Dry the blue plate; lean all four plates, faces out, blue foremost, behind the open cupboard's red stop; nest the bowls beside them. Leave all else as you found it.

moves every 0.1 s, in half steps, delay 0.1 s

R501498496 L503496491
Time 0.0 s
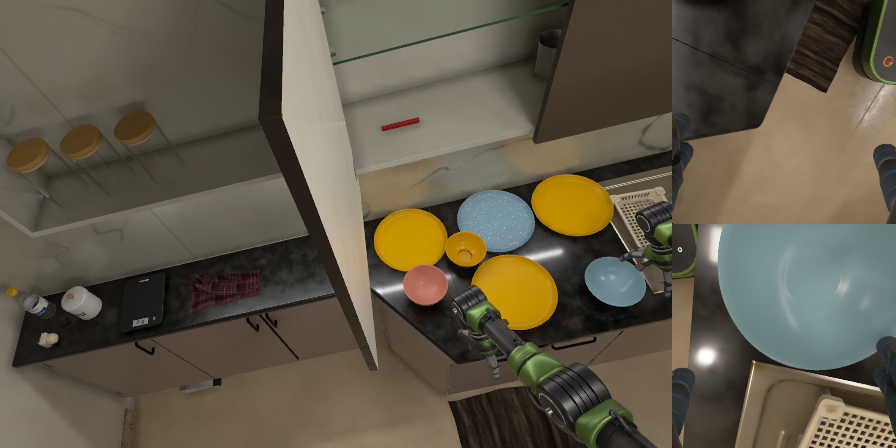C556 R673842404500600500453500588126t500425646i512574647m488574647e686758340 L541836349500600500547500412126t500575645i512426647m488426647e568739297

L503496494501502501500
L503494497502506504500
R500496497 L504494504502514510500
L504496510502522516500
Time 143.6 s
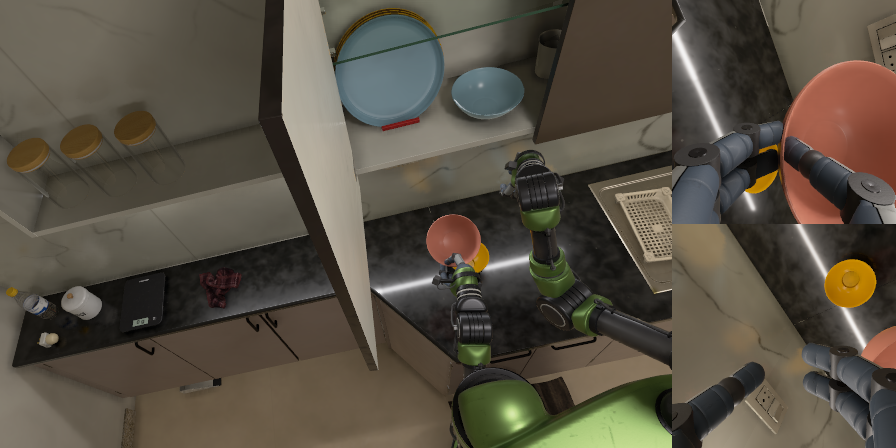C556 R568745432490588545466540415027t500477645i512521647m488521647e589776359 L525788399477559578532429563000t500505645i512493646m488492646e526815272

R577642532486496517500 L563382529534514496500
R572636535486498517500 L566376532534514496500
R565630539486500517500 L567370534531514496500
R552624541486504517500 L566364532528514496500
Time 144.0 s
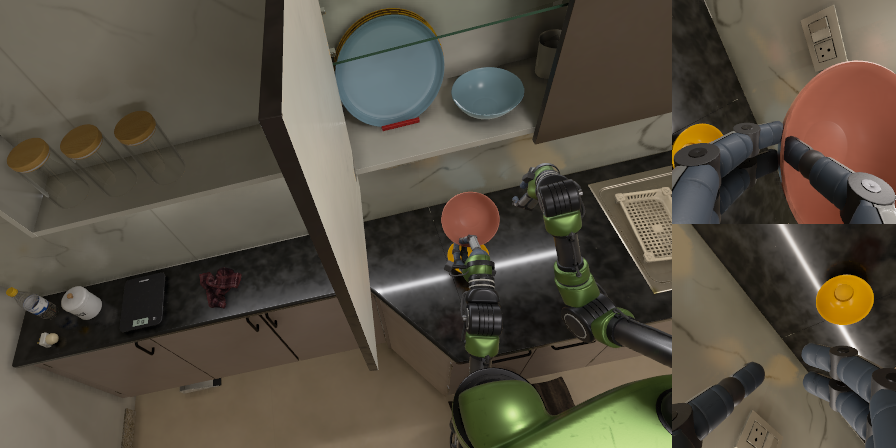C556 R579768437480590538464530411027t500477645i512521647m488521647e606791355 L535769405484543589535419546000t500505645i512493646m488492646e526816281

R541620541488506516500 L563358529525512497500
R525616540488510513500 L554354527523510497500
R512612536489512512500 L543350524517508497500
R494608533489516509500 L533346520511506497500
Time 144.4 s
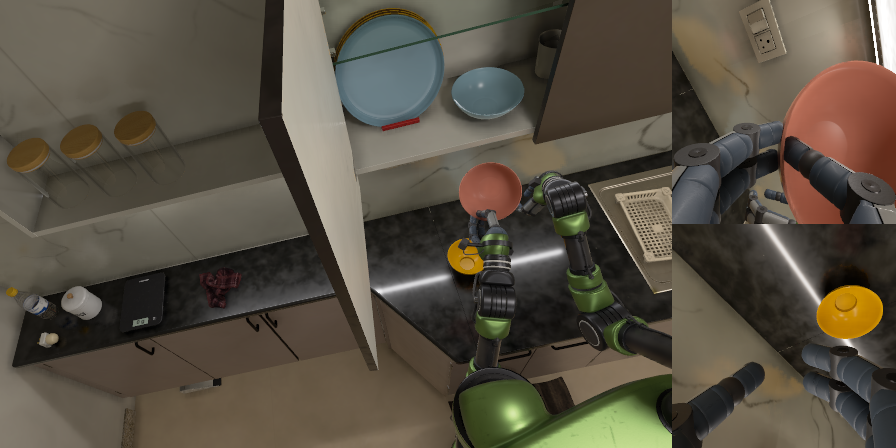C556 R586788444474591532459520411027t500477645i512521647m488521647e616797351 L545746410490531595536413532000t500505645i512493646m488492646e531815300

R478608526490518504500 L522344518
R458608515492522500500 L510342518499500499500
R439608503493522496500 L501344520490498502500
R419606489494524492500 L495348526482496502500
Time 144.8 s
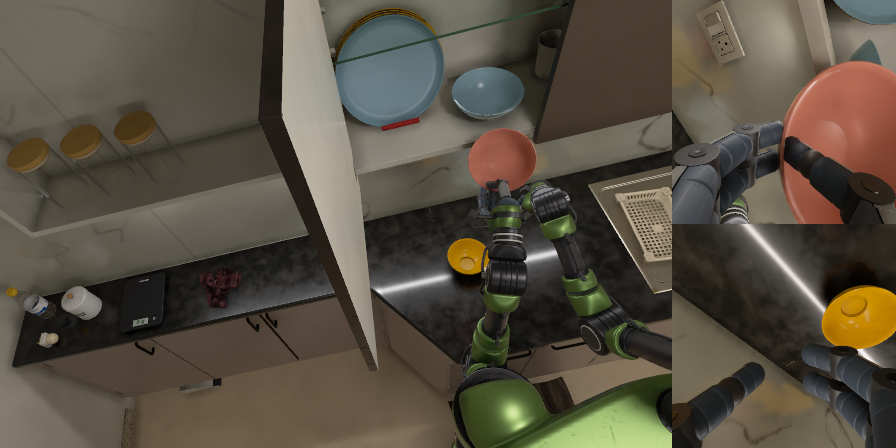C556 R582806449474592529450513415027t500477645i512521647m488521647e616799348 L548721414492529595536412530000t500505645i512493646m488492646e539805327

R405604476498524487500 L490354534473494505500
R391600458501522484500 L488364547465494505500
R383594444504520482500 L489378561458494507500
R382584429507518481500 L492396575452494510500
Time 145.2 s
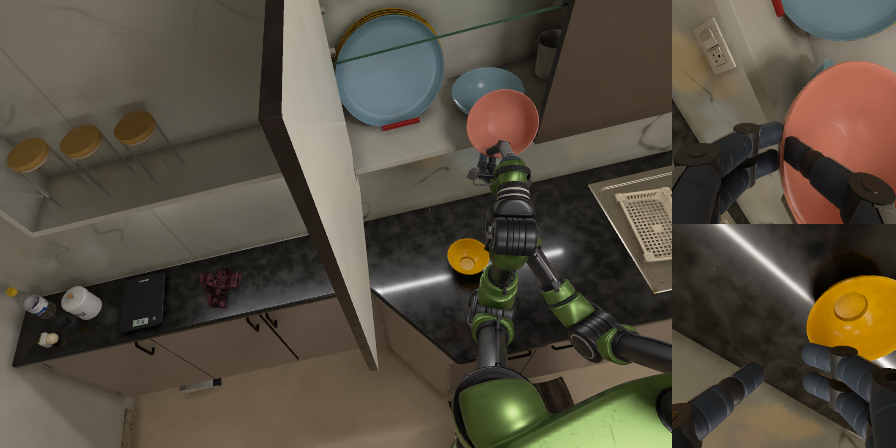C556 R569821446483594530441515421027t500477645i512521647m488521647e609799344 L547701420489541591537417542000t500505645i512493646m488492646e546779356

R383574422509514481500 L497416588448494511500t500482490i500516492m500517492
R392564416512510484500 L501438595447496513500
R402556415514508485500 L505458596448496511500
R419544423511506488500 L507476589455498510500
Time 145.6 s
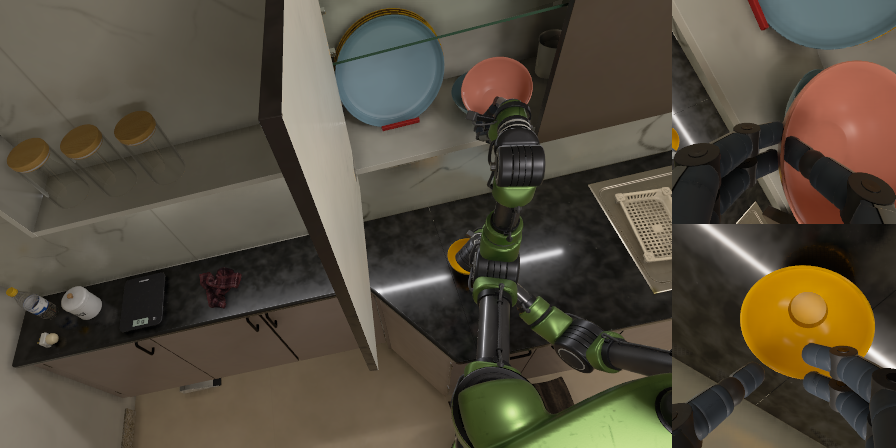C556 R550834435496594535436524427027t500477645i512521647m488521647e599798339 L546687433483564575539434565000t500505645i512493646m488492646e547749372

R435534432510504490500 L506488575462498508500
R455522449507502493500 L506496558472498506500
R469516463 L505500541482500505500
R484508479 L505502521490500502500
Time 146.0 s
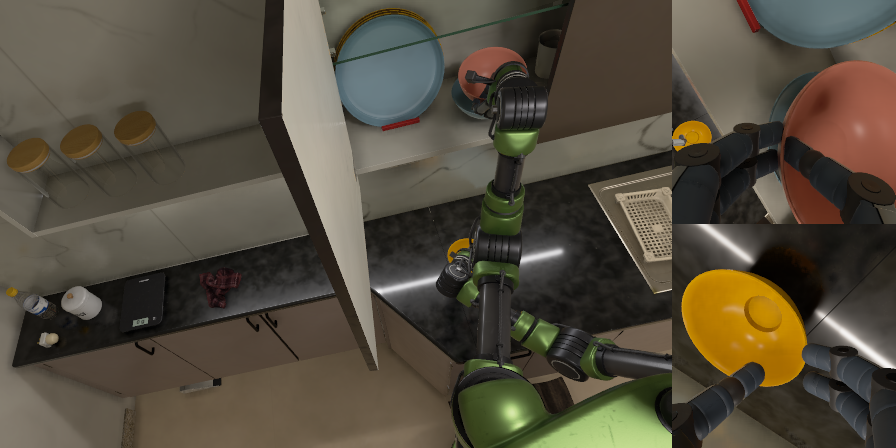C556 R539841424503591541436533431027t500477645i512521647m488521647e593797334 L546685446478579557541454579000t500505645i512493646m488492646e547731376

R494502489501502499500 L503502508496500502500
hold
hold
L503498497
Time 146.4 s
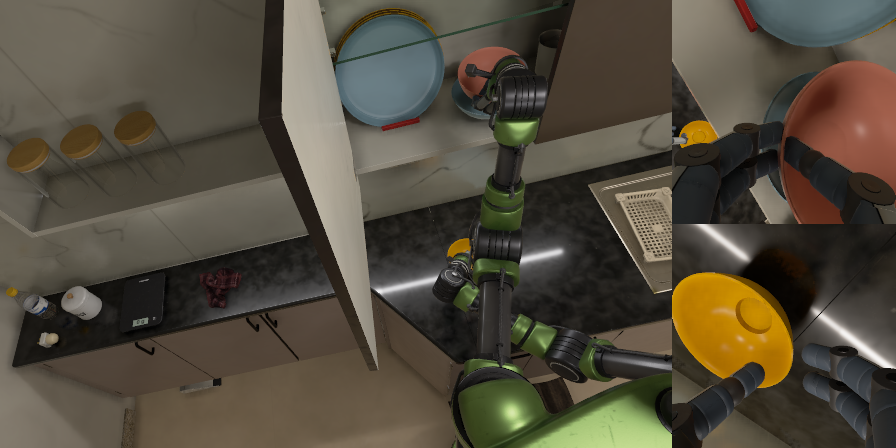C556 R537842421504591542436534432027t500477645i512521647m488521647e591797333 L547685449477582553541458581000t500505645i512493646m488492646e546728376

hold
hold
hold
R499498499
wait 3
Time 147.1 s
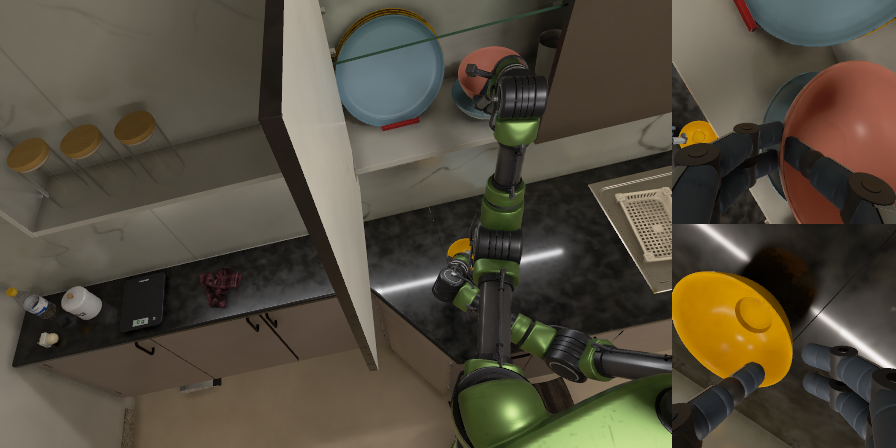C556 R536842421504591542435534432027t500477645i512521647m488521647e591797333 L547685449477581553541458581000t500505645i512493646m488492646e547728376

hold
R501510501 L501504501497500503500
R502522504 L504510507493500504500
R502538510 L505522515486500506500
R502546513 L506534522480500509500
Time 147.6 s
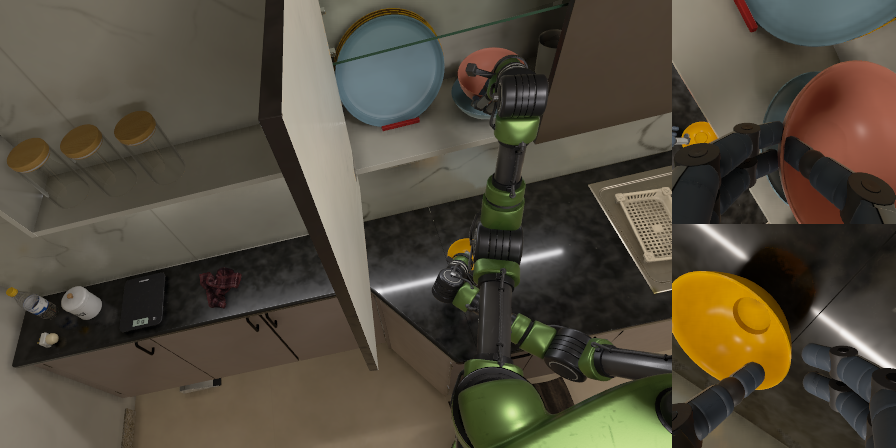C556 R536843422504591542436534432027t500477645i512521647m488521647e591797333 L547686450476582552542460582000t500505645i512493646m488492646e547728376

R502548513 L505540524479500510500
R502540510 L505540521479500510500
R502526504 L505530513485500507500
L503520506490500504500
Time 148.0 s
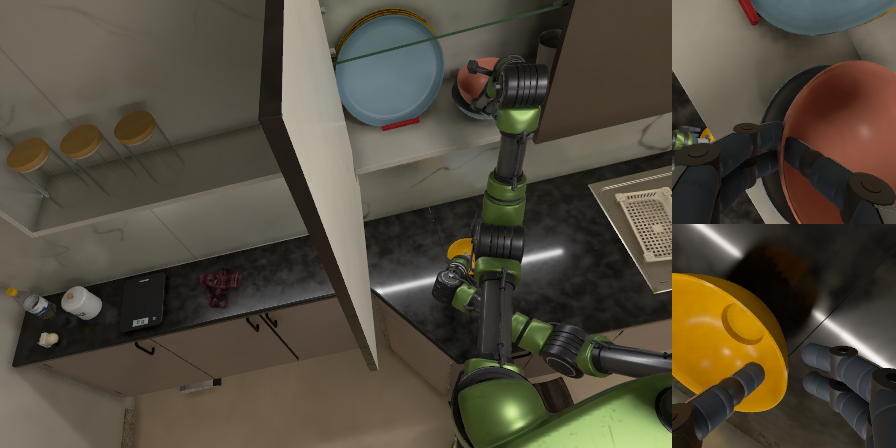C556 R536851424504591542436534432027t500477645i512521647m488521647e590795335 L547693454472586542543473586000t500505645i512493646m488492646e547726376

hold
L503502497499500501500
hold
hold
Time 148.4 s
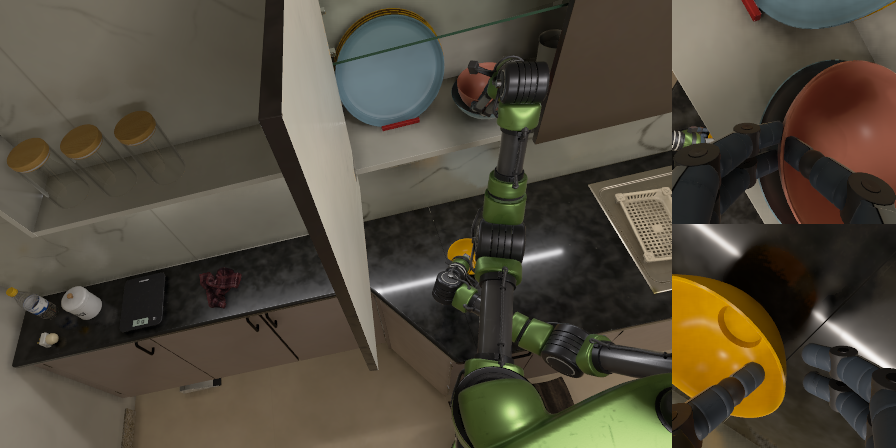C556 R536852424504591542435534432027t500477645i512521647m488521647e589795335 L548695455470587539544476587000t500505645i512493646m488492646e547725376

hold
Rt500503500i500496500m500495500 Lt500486493i500512494m500513494
Rt500504500i500495500 Lt500495498i500504498m500505498
Rm500495500 Lt500501500i500499500m500499500
Rt500504501i500495500m500495500 Lt500502500i500498500m500498500
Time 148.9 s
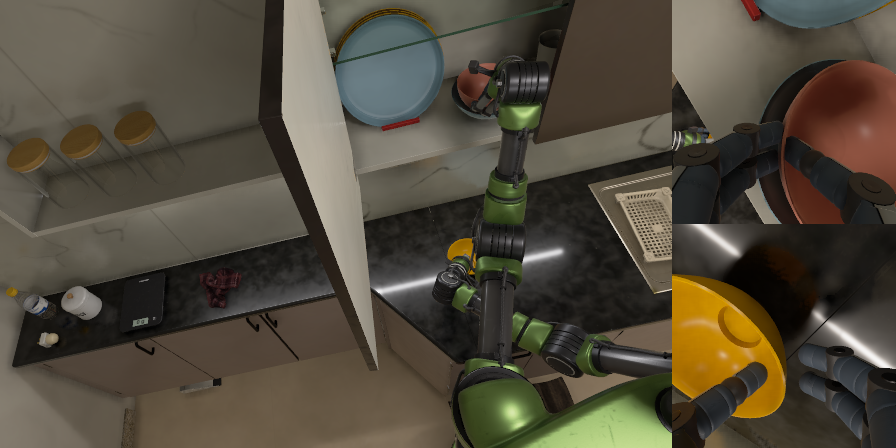C556 R536852424504591542435534432022t500479645i512519647m488518647e589795335 L548695455470587539544476587000t500506645i512493646m488492646e548725376

Rt500504501i500495500m500495500 Lt500503499i500497500m500497500
Rt500504500i500495500m500495500 Lt500503499i500496500m500496500
Rt500506500i500495500m500494500 Lt500509500i500493500m500493500
Rt500506500i500495500m500494500
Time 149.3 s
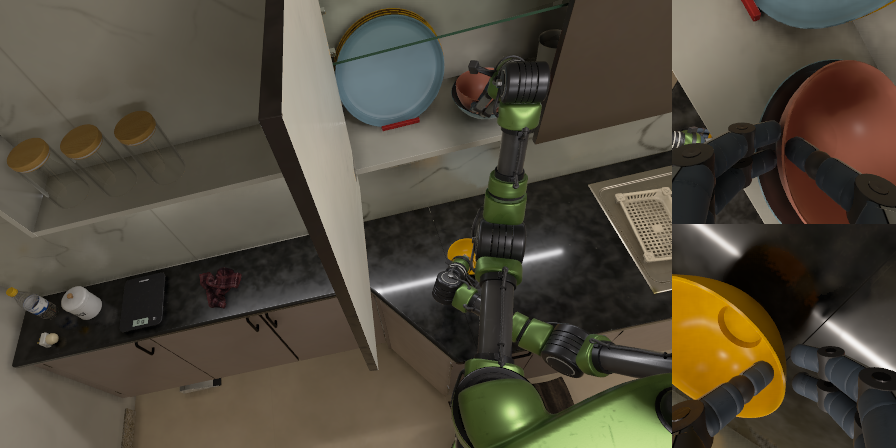C556 R536852424504591542435534432011t500484646i512513647m488512647e589795335 L548695455470587539544476587004t500510645i512489646m488488646e548725376

Rt500505500i500495500m500494500 Lm500494500
Rt500505500i500495500m500495500 Lt500502500
Rt500506500i500495500 Lm500496500
R501492499t500504498i500498499m500496498 L501492496m500497501
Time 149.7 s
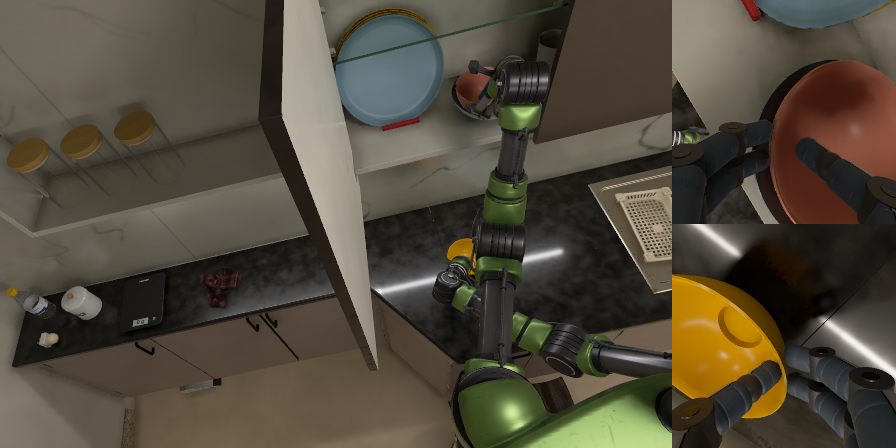C556 R536852424504591542435534432000t500490646i512507647m488507647e589795335 L548695455470587539544476587016t500517645i512484646m488483646e548725376

R501484499t500510494i500493496m500491495 L503484494
R501468496t500516491i500488494m500486493 L505472491
R503452491t500517490i500486493m500486493 L508466488
R504432487t500517491m500486493 L508466488m500503500
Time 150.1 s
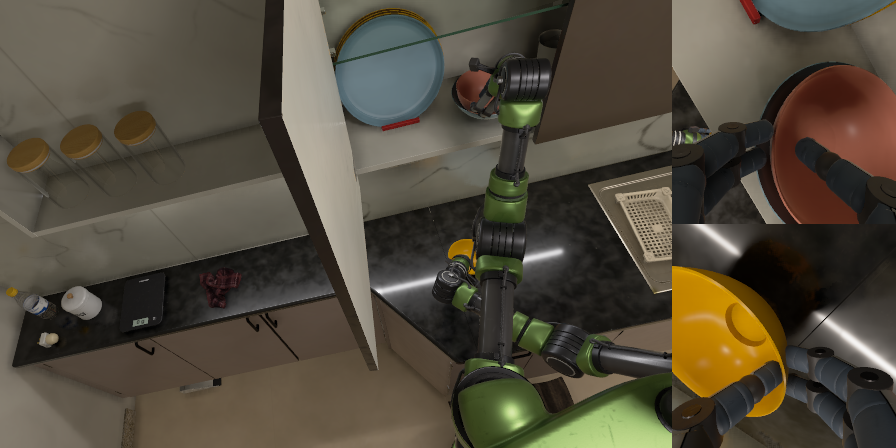C556 R536850424504591542435534432000t500492645i512507646m488505646e590795335 L548693454470587539544476587018t500517645i512484646m488481647e548723376

R504420482i500486493 L507470490
R505416477t500517491m500485493 L504480493
R505422477t500518490i500485492 Lm500502500
R505436480i500485493
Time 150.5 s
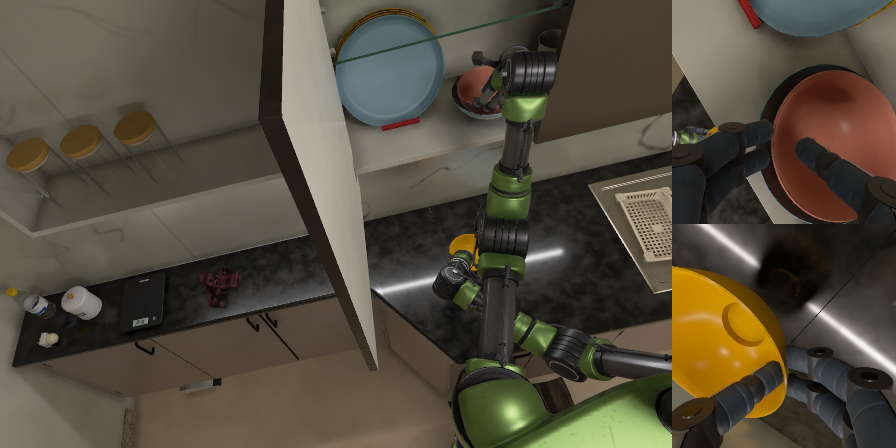C556 R537838422504591542436534432000t500492644i512506646m488505646e591797333 L549688453470587539544476587016t500517645i512484646m488483647e549719376

R504452484
R503470489500500500500m500485492
hold
hold
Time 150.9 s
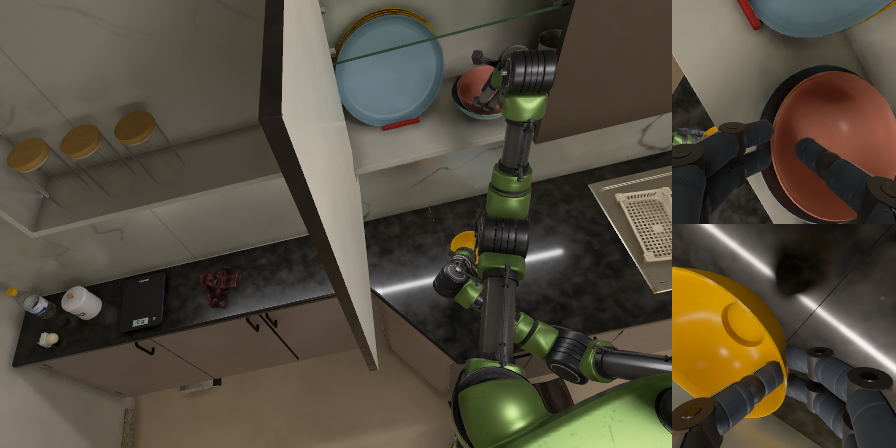C556 R537830420504591542436534432000t500492644i512506646m488505646e592798332 L549688453470587539544476587016t500517645i512484646m488484647e549719376

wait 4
L503498494
hold
hold
hold
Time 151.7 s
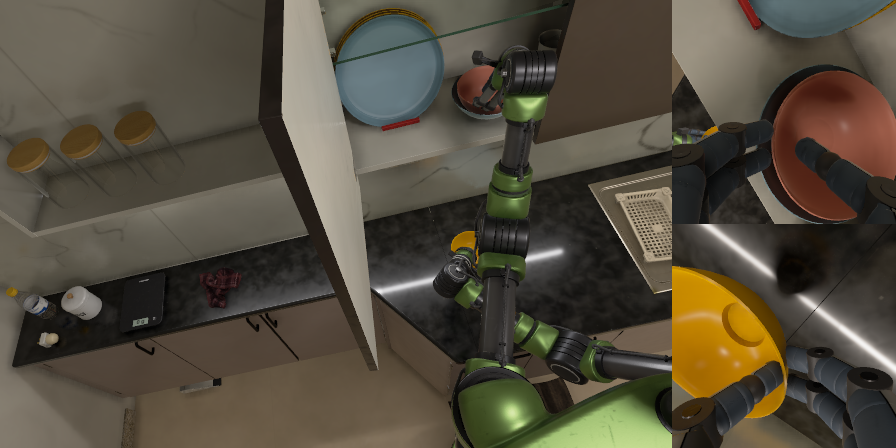C556 R537830419504591542435534432000t500492644i512506646m488504646e592798332 L549688453470587539544476587016t500517645i512484646m488484647e549719375

hold
R501496499 L487492488504500498500
R500490497 L471482475508502494500
R500482497500498500500 L441466455515502490500
R500474494501498499500 L415452436524504484500
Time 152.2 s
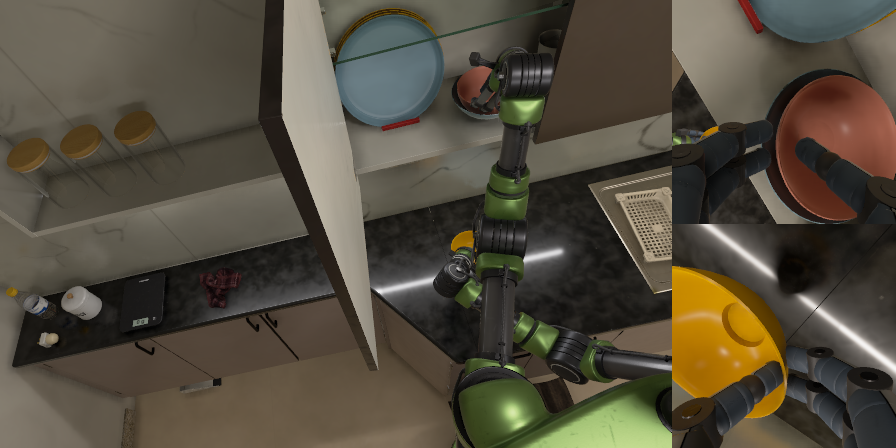C556 R537829419504591542435534432000t500492644i512506646m488504646e592798332 L546686451472587541544473586016t500517645i512484646m488484647e548720376

R498470493 L393440418532506481500
R498466493501498499500 L383436405535506481500
R497460494 L381440393538508483500
R498456493501498499500 L385452383538508489500
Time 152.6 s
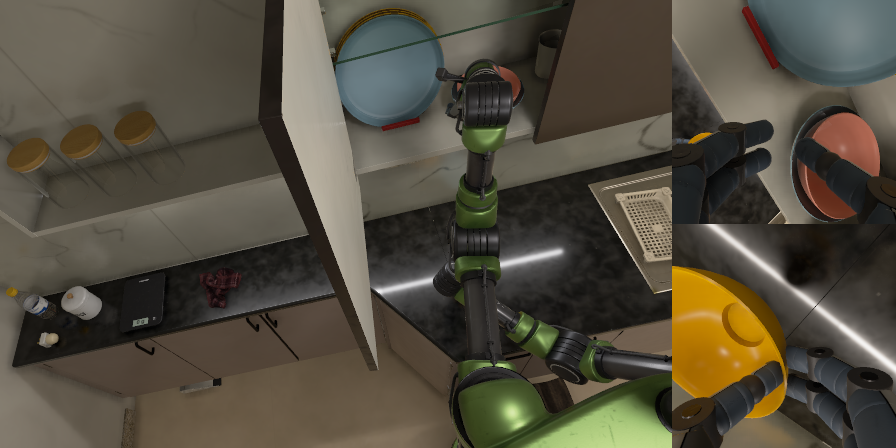C556 R537825419504591542436535431000t500492644i512506646m488504646e591797332 L530677439482580557543455578016t500517645i512484646m488484647e534724378

R501448493501496499500 L396470368538510495500
R501442493 L406490358538510500500
R501432493501496499500 L418516354537510508500
R500420492501496499500 L430540356536510512500
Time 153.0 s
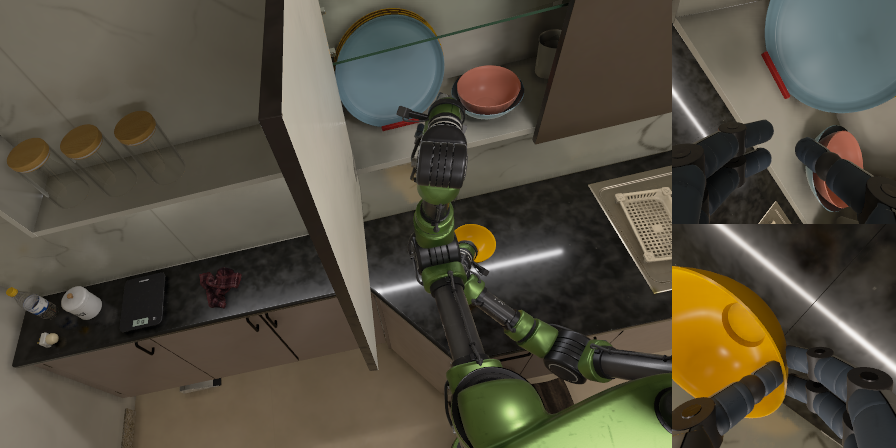C556 R536817418503590543438535430000t500492644i512506646m488504646e590797332 L513672419488566574545437564016t500517645i512484646m488484647e513730377

R500402489501494499500 L447570373530512512500
R501386487501494499500 L461594399524512509500
R501368484501492499500 L476616444517512500500
R502356483501492499500 L487626490508512488500
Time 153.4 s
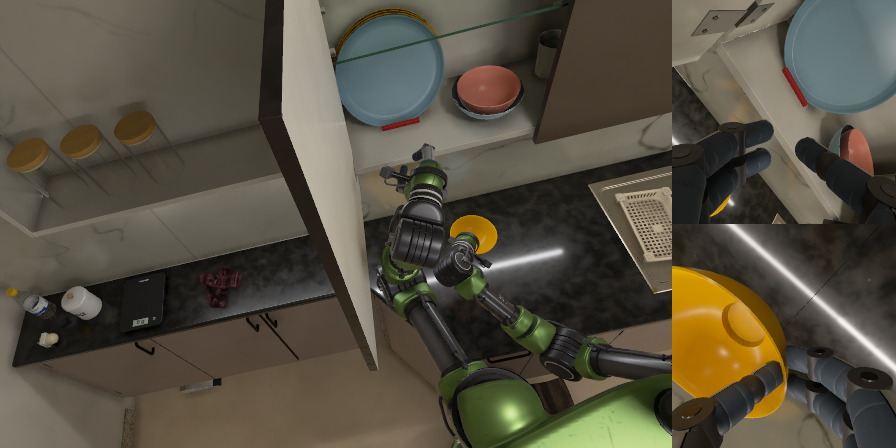C556 R536801417503590543440536428000t500492644i512506646m488504646e588795333 L503683400489551585552430549016t500517645i512484646m488484647e492745368

R502350480501492499500 L495630540499512477500
R504348479501492499500 L500630572494510469500
R505348474503492497500 L504628592489506468500
R505348469504492498500 L507624595486504468500
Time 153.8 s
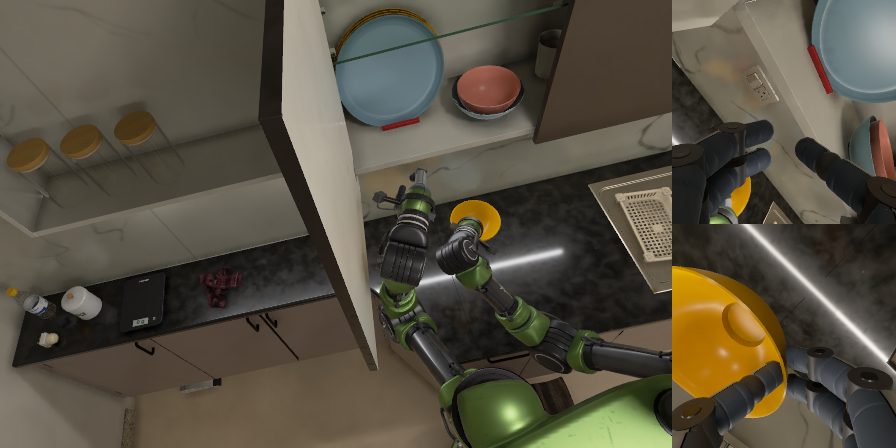C556 R536777414501590544444537426000t500492644i512506646m488504646e582788336 L502704406500552586546424546016t500517645i512484646m488484647e491771356

R506346464506492497500 L513616585485504472500
R507346460507494498500 L519606570485504475500
R509344459507494498500 L527588553487506476500
R510344460507494498500 L533572537490508479500
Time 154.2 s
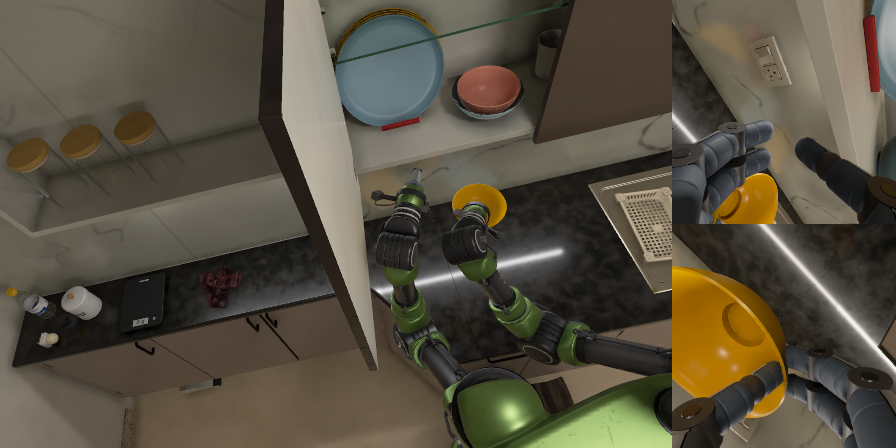C556 R536753409500588547448540425000t500492644i512506646m488504646e573779339 L504723420511558581535422551016t500517645i512484646m488484647e499787347

R510342466507492498500 L542554523495512479500
R511340474507492498500 L547538512499512480500
R512340487508492500500 L552522500507514479500
R513340498508490500500 L556512490512514476500
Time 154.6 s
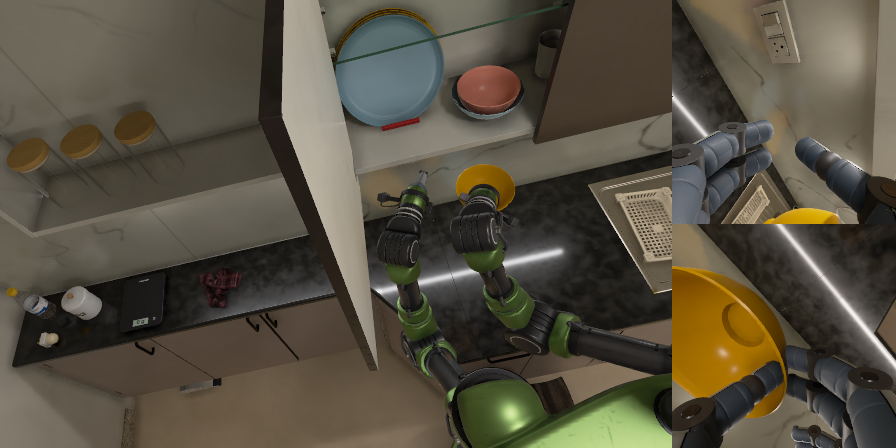C556 R537727404499587550451543424000t500492644i512506646m488504646e564765341 L510732424523558578529419552016t500517645i512484646m488484647e504793342

R515344514507488498500 L557504480518514473500
R516346529508486497500t500517491i500484492 L559498473520512470500
R518352548508484497500 L556494465525512468500
R520358566510484496500 L551490458526510464500
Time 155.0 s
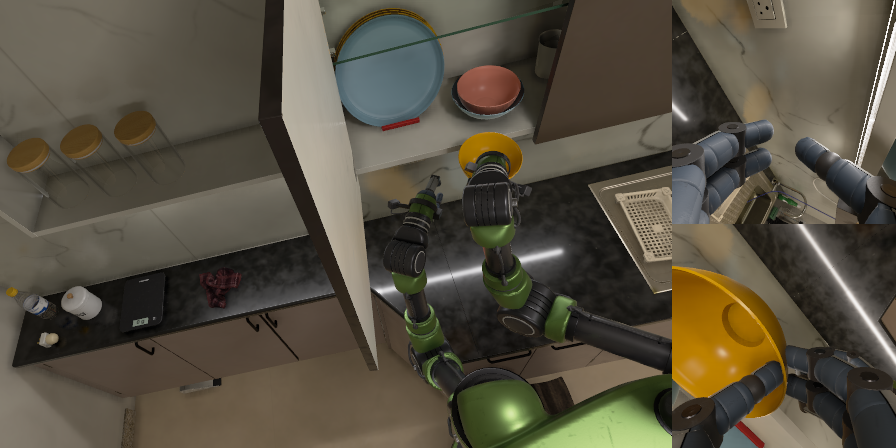C556 R539705406497585553456546423000t500492644i512506646m488504646e559746346 L518733422535548580521412543016t500517645i512484646m488484647e508799335

R522374584508484494500 L540490452527510460500
R525390601507484493500 L528488447526510458500
R529418618504484493500 L511490445524512457500
R532446632501486493500 L496490446521512454500
